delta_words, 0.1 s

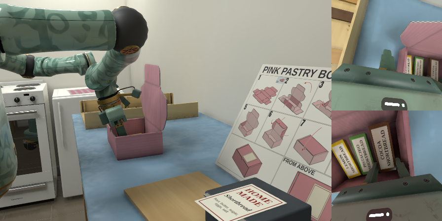R -137 278 903, 26 96 8, 30 -1 -95, 47. L -159 197 1145, 63 75 20, 30 0 -95, 0. Base. Camera 317, -1 20 98, 100 4 0

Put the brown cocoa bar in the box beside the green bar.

R down 18 open 15 L right 0 B500500500
